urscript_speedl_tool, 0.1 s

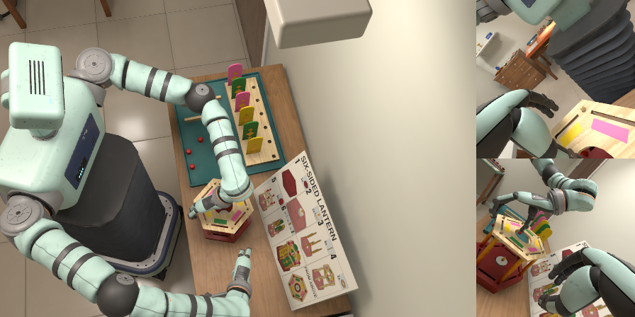R 30 1239 204, 5 95 32, 29 -32 90, 25, tips 13 21 104, 18 58 105, 3 59 105. L -81 1270 365, 0 100 2, 93 0 37, 66, tips 13 1 105, 19 -79 105, 5 -76 105. Base. Camera 1439, 1 92 39, 100 -2 0

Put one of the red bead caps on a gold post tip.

speedl(in_tool([0.000, 0.000, 0.000, 0.00, 0.00, 0.00]), a=5) # right
rq_move(175) # right
set_thumb([0.000, 0.000, 0.000]) # right
set_index([0.000, 0.000, 0.000]) # right
set_middle([0.000, 0.000, 0.000]) # right
speedl(in_tool([0.000, 0.000, 0.000, 0.00, 0.00, 0.00]), a=5) # left
rq_move(69) # left
set_thumb([0.000, 0.036, -0.010]) # left
set_index([-0.024, -0.028, -0.010]) # left
set_middle([0.005, 0.080, -0.161]) # left
set_base([0.000, 0.000, 0.00])
